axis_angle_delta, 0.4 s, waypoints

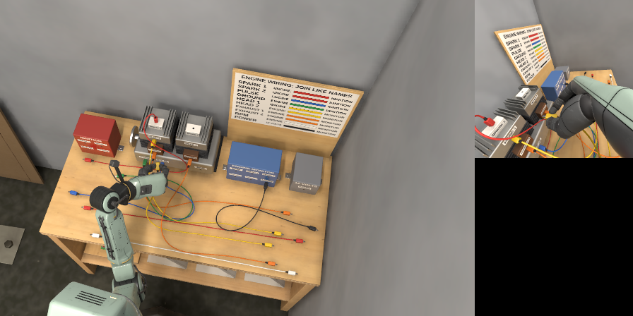R 624 138 267, 73 20 -65, 21 -97 -6, 0, tips 19 43 147, 23 69 149, 8 55 75, -14 52 67. Base. Camera 36 -247 1746, 43 8 -90, 30 -95 6

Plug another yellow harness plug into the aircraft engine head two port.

position: 6.4 -6.9 -5.6; rotation: 0.00 0.71 -0.71 16.1; thumb: 0.5 3.0 -1.3; index: 0.5 -2.9 -1.4; middle: 0.0 0.0 -0.1; ring: 0.0 -0.1 0.1
base: 0.0 0.0 0.0
